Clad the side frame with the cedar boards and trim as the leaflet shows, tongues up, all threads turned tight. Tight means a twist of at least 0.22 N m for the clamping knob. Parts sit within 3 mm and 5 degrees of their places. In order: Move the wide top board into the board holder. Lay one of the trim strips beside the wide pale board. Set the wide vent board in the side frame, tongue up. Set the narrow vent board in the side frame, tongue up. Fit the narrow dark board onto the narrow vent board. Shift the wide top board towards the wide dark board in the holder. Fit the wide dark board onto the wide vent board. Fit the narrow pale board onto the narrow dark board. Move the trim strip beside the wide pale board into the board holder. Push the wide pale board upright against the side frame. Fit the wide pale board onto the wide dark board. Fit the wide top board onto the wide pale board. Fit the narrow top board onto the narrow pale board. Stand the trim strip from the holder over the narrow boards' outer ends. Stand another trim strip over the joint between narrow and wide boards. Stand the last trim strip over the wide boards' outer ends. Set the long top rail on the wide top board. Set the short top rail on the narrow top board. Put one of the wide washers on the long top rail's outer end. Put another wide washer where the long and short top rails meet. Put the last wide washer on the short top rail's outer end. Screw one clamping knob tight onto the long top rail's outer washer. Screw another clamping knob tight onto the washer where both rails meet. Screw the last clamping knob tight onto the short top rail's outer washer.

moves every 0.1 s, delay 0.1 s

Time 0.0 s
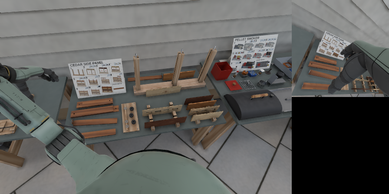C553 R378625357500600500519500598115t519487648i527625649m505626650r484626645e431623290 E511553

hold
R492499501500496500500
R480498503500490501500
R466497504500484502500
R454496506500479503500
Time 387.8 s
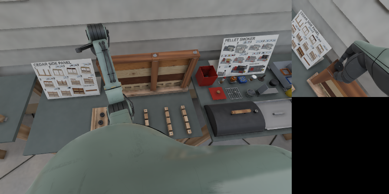C560 R432650403501600500448500586023t519527648i520585649m508552589r487548579e472638309 E476560

R500500501499460501500
R500500500499472501500
hold
hold
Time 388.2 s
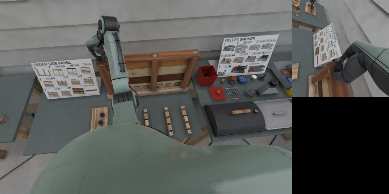C560 R432650403500600500415500552023t519527648i520585649m508552589r487548579e477632317 E476560

R500499499
Ri500501500
Rt501504500i500498500
R500500501500501500500
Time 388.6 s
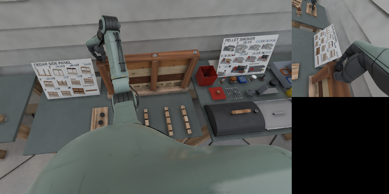C560 R432650403500600500415500552022t519528648i520585649m508552589r487548579e478632317 E476560

R500500500500502500500t501504500
R499500499500503500500t500504500i500497500
R499500499500503500500
R500500500500502500500t500499500
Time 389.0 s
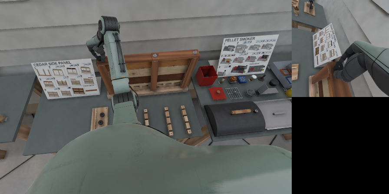C560 R432650403500600500417500555017t520532649i520583650m508552589r487548579e477632317 E476560

R500500500500502500500t500502500i500499500
R500500500500502500500t501511497i501490498m500500498r500500498
Rt502521494i503481495m500500496r500500496
R500500500500501500500t503524492i504477493
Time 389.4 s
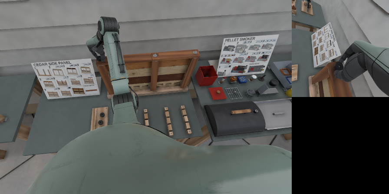C560 R432650403500600500418500557014t519533648i520581649m508552588r487548578e477633316 E476560

R500500500500509500500m500500496r500500496
R500500500500519500500t502524493i503477493m500500496r500500497
R500499500500524500500m500500496r500500497
R500499500500525500500t505523493m500500496r500501497
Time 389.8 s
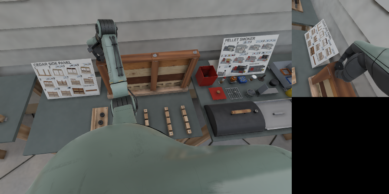C560 R432650403499600500434500575013t516534648i521580649m508553582r487548573e476636313 E476560

R501500500500525499500
R501500500500526499500t508524493i503478493m500500496r500501497
R501499500500526499500
R501499500501525499500m500501497r500501498
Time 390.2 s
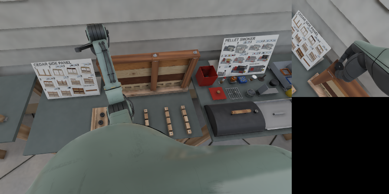C560 R432650403499600499463500593013t516534648i521580649m508553578r487549570e472639309 E476560

R501500500501525500500
R501500500500525500500t509524493m500501499r500502499
R501499500500520499500
R502499500500513499500
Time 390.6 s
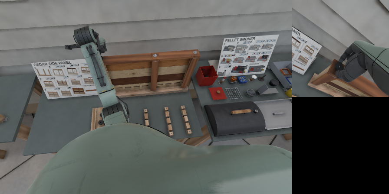C560 R432650403499600500498500600014t514534648i522580649m508554576r487551568e468639307 E476560

R502500500500510500500t512524493r500500499
R502500500500510500500
R501499499500497500500
Rt513525492
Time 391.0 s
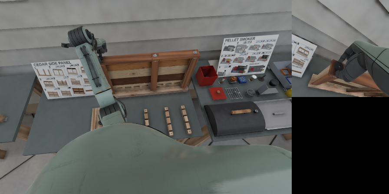C560 R432650403499600501510499599014t514534648i522580649m508554576r487551567e465638306 E476560

hold
hold
Rt512525492i501479493
Rt507514497i500488497
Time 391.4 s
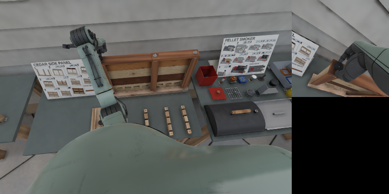C560 R432650403499600501504499600014t516534648i521580649m508554576r487551567e466639306 E476560

R500499500t501501500i501499500
Rt500499500i501500500
Ri501501500
Rt501500500
Rt501499500i500501500
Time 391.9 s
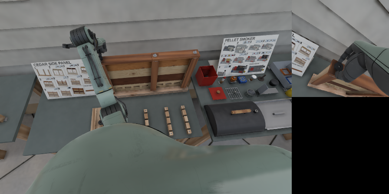C560 R432650403499600501505499600018t516531648i522583650m508554576r487551567e466639306 E476560

Rt501498500i499502500
hold
R500499500
Rt502497500i499500500m500499505r500498505
R500499500m500498509r500497507
Rt502498500i498500500m500498509r500497508
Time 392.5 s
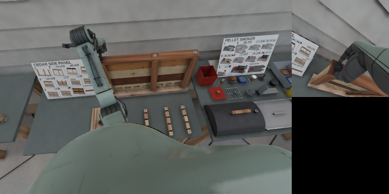C560 R432649403499600501505500600021t517529648i521584650m508553579r487550570e466639307 E476560

Rt502500500m500500507r500499507
Rm500501505r500500505
Rm500500503
R500494500t501498500i500503500m499500502r500500502
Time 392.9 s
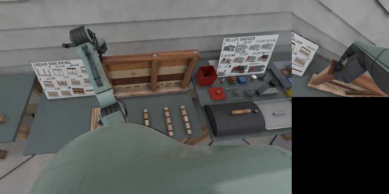C560 R432649403499600501505499600022t519528648i520584650m508552588r487548578e466639307 E476560

R500483500
R500475494500499500500t500498500
R499474482500498500500
R497484470500497500500
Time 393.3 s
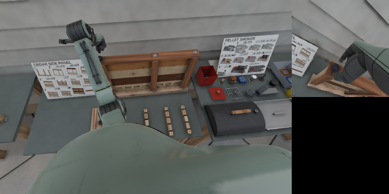C560 R432642401499600501504499600025t520526648i520587650m508552589r487548580e465637308 E476560

R495502460500496499500
R494520456500496499500
R494532459500495500500
R494539465499495500500
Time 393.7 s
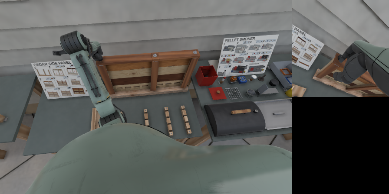C560 R430646383499600502497498600025t520526648i520587650m508552589r487548580e466647295 E476560

R493543470499495500500
R493545473499496500500
R493546474499496500500
R493545476499496500500
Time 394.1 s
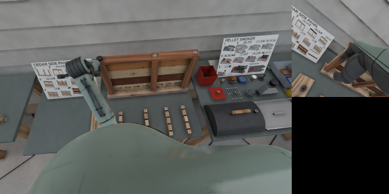C560 R427663371499600501491499600025t520526648i520587650m508552589r487548580e470654283 E476560

R493546477500495500500
R493546477500495500500
R493546476499496500500
R493545476500496500500
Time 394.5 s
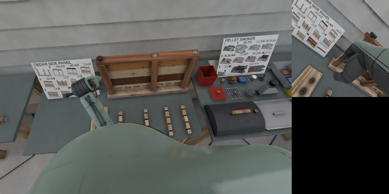C560 R423686360500600500484500599025t520526648i520587650m508552589r487548580e479661266 E476560

R494546477500496500500
R494546477500496500500
R493546477500496500500
R493546478500496500500
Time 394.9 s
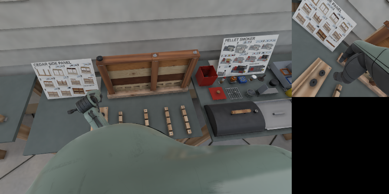C560 R420704351501600500478500598025t520525648i520587650m508552589r487548580e483663258 E476560

R493546478500496501500
R494546479500496501500
R495547482500497500500
R497543487499498500500
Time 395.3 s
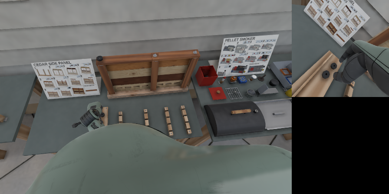C560 R417724341501600500472500596025t520525648i520587650m508552589r487548580e488664251 E476560

R498533494
R500521499
R500509500
hold
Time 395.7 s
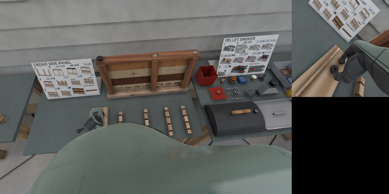C560 R417737339501600499471501596025t520525648i520587650m508552589r487548580e488664250 E476560

hold
hold
R500509500500498500500
R500518500
R500520500500499500500
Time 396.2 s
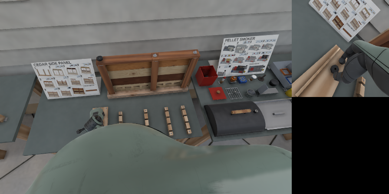C560 R417739339501600500470501595025t520525648i520587650m508552589r487548580e488664251 E476560

R500516500
R500509500
R500503500
hold
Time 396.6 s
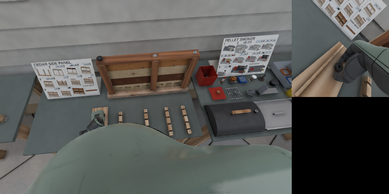C560 R417746339501600499469501595025t520525648i520587650m508552589r487548580e487664252 E476560

hold
R501500500500500501500t500501500i500499500
Rt500504500i500496500
R500500500
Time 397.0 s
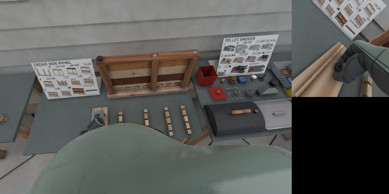C560 R417746339500600500469500595024t520526648i520587650m508552589r487548580e487664252 E476560

Rt500504500i500496500
Rt500503500i500495500
Rt500503500i500495500
Ri500495500
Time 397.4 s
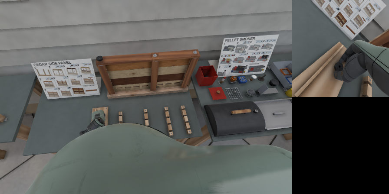C560 R417746339500600500469500595017t520531648i520582650m508552589r487548580e487664252 E476560

Rt500499500i500499500
Rt500504499i501495498m500500499r500500499
Rt500510498i501490497m500500496r500500496
Rt501513497i502489497
Ri501490498m500500496r500500496
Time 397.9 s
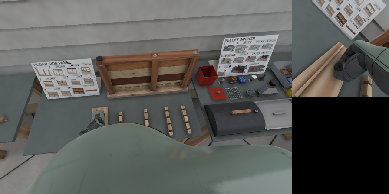C560 R417746339500600499469500595015t519531648i521579649m508552587r487548577e487664252 E476560

R500497500i501489498m500500496r500500497
R501486500500499499500r500500497
R502474501m500500496r500501497
R509462507500498500500m500500496r500501497
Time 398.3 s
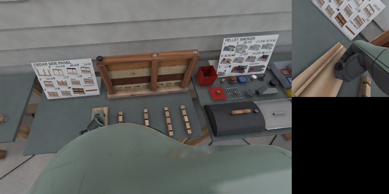C560 R417742339500600500469501595015t520532648i520579650m508552582r487548573e488664250 E476560

R517455513500496500500
R524455518500495500500m500500497r500501497
R529459521500494500500
R531460522500493500500m500501498r500501498
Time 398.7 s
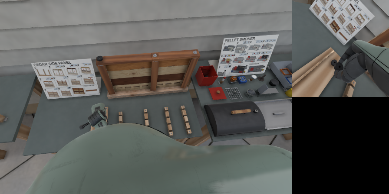C560 R425723345500600500463500593015t520532648i520579650m508552578r487550570e491665249 E476560

R531461522500492500500
R530460522501492499500m500502499r500502499
R530460522501493499500
R530460523500493499500
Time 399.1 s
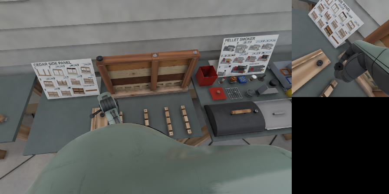C560 R437707353500600501453499588015t520532648i520579650m508553576r487551568e491665251 E476560

R531461523500493500500
R531461523500493500500
R531462524500494499500
R531461524500494499500
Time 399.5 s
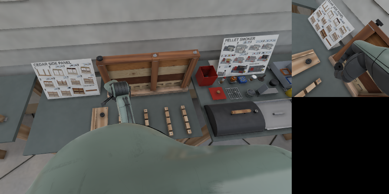C560 R451690363499600502444498583016t520532648i520579650m508554576r487552568e490663261 E476560

R531461523499493500500
R530460522499492500500
R530460521500493499500
R530460521500493499500
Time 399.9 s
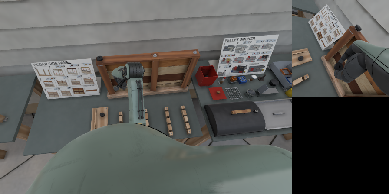C560 R464673373499600501435498576016t520532648i520579650m508554576r487552568e492659278 E476560

R530460521500493500500
R531461523500493500500
R531464526500493500500
R531469532500493500500
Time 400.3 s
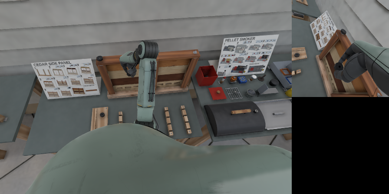C560 R480653384499600502426498567016t520532648i520579650m508554576r487552568e500648301 E476560

R531476537500494500500
R531481540500494500500
R531483541500493500500
R533481536501491499500
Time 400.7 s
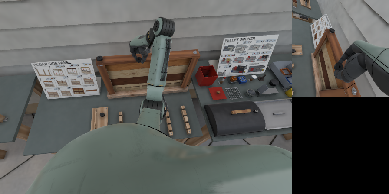C560 R492644398499600501420498560016t520532648i520579650m508554576r487552568e507637314 E476560

R535479529501490499500
R536481519500488499500
R535486510499486499500
R524501504500490499500
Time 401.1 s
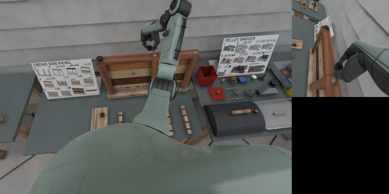C560 R507636411499600501412499547016t520532648i520579650m508554576r487552568e517618327 E476560

R510515501500496499500
R501515499
hold
hold
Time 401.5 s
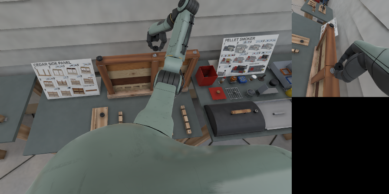C560 R514639411500600500408500538016t520532648i520579650m508554576r487552568e520614329 E476560

hold
R500508500
R500515501
R499516501
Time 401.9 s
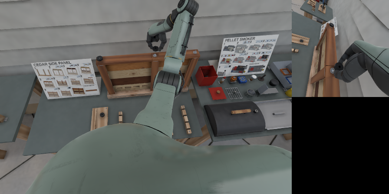C560 R514641412501600500408501538016t520532648i520579650m508554576r487552568e520615328 E476560

R499513501
R500510500
R500506499
hold
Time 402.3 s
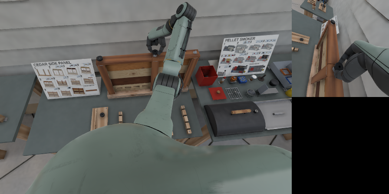C560 R514646412501600500408501538016t520532648i520579650m508554576r487552568e520617327 E476560

R500501500
hold
hold
hold
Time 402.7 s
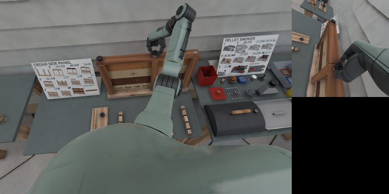C560 R514647412501600500408501538016t520532648i520579650m508554576r487552568e520617327 E476560

R500502500
R499504500
R499504500
R500503500
R500503500
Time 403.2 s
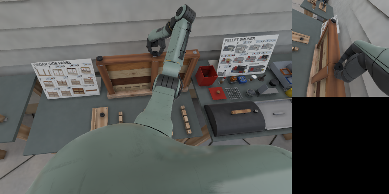C560 R514648412501600500408501538016t520532648i520579650m508554576r487552568e519617327 E476560

R499504500
hold
R500500501
hold
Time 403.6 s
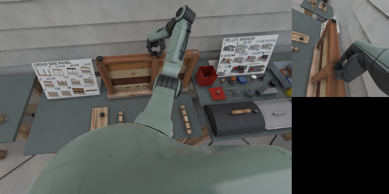C560 R514648412501600500408500538016t520532648i520579650m508554576r487552568e519617327 E476560

hold
hold
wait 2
R500501500500515500500
R500501499500530501500
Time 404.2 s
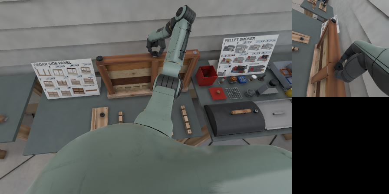C560 R514648412500600500408500538016t520532648i520579650m508554576r487552568e519617327 E476560

R501500499501535501500
R501501499500539500500
R500501500500542499500
R500501500500542499500t503511498
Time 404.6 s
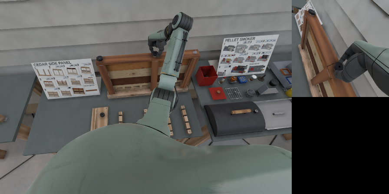C560 R514648412500600500445500583016t519532648i520579650m508554576r487552568e514633316 E476560

R500501499500542500500
R500501499500543500500
R500501499500543499500
R500501499500542499500
